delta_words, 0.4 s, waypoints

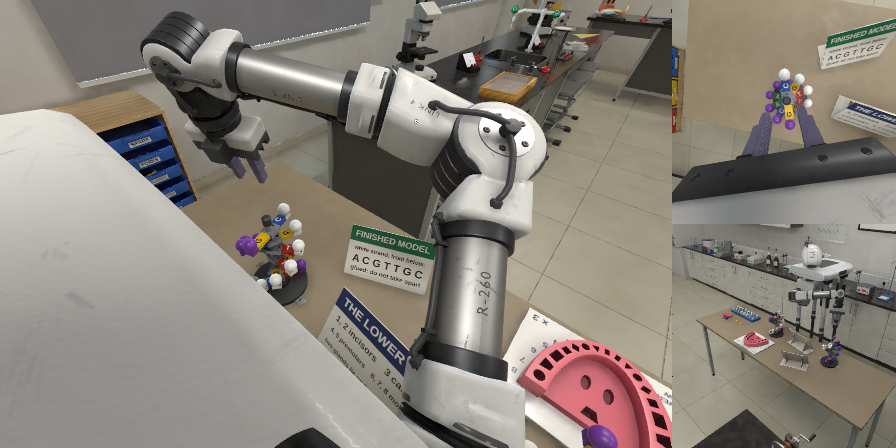R -157 300 459, 11 94 32, 94 1 -33, 36. Base. Head 44 43. Camera 660, 0 68 73, 100 0 0

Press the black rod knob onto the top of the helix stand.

done
